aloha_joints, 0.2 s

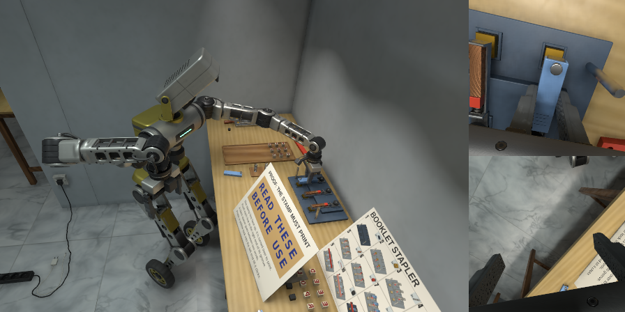R joints 3 124 20 112 130 -96 29, 316 -341 328, 0 0 -100, 0 100 0, 110. L joints 79 35 -79 48 80 -87 54, 587 329 53, 1 0 -100, -66 75 -1, 24. Torso joints 368. Base. Camera 804 -753 1009, -40 67 -63, 84 54 4
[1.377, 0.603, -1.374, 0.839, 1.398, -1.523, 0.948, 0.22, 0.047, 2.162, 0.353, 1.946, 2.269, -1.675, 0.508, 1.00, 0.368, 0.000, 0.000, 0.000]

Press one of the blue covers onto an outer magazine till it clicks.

[1.358, 0.586, -1.377, 0.807, 1.396, -1.504, 0.932, 0.16, 0.035, 2.169, 0.359, 1.940, 2.272, -1.671, 0.506, 1.00, 0.367, 0.000, 0.000, -0.001]
